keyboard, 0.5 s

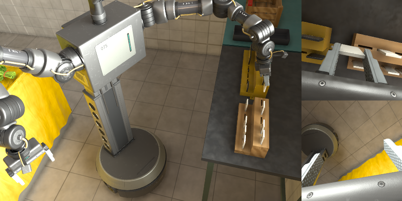R -471 809 442, 0 100 0, -69 0 -73, 110. L 505 947 960, 28 95 -9, -29 0 -96, 41. Base. Camera 1154, -6 74 67, 100 8 0

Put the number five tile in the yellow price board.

L> d30 r27 w102 j1 x10
